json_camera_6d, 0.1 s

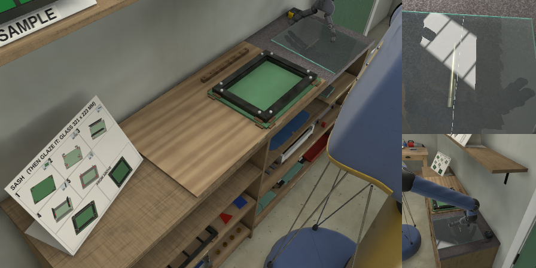R 547 -506 1958, -41 87 28, -73 -50 46, 152, tips 0 -119 157, 15 118 160, -15 119 160. Base. Camera 1124, 0 -69 -73
{"arm": {"position": [0.547, -0.506, 1.958], "rotation": [-0.540, 0.010, -0.842, -0.732, -0.498, 0.464], "gripper": 0.152, "thumb": [0.000, -0.119, 0.157], "index": [0.015, 0.118, 0.160], "middle": [-0.015, 0.119, 0.160]}, "base": [0.000, 0.000, 0.000]}

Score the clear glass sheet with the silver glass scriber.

{"arm": {"position": [0.539, -0.515, 1.968], "rotation": [-0.640, 0.247, -0.727, -0.736, -0.470, 0.488], "gripper": 0.152, "thumb": [0.000, -0.119, 0.157], "index": [0.015, 0.118, 0.160], "middle": [-0.015, 0.119, 0.160]}, "base": [0.000, 0.000, 0.000]}
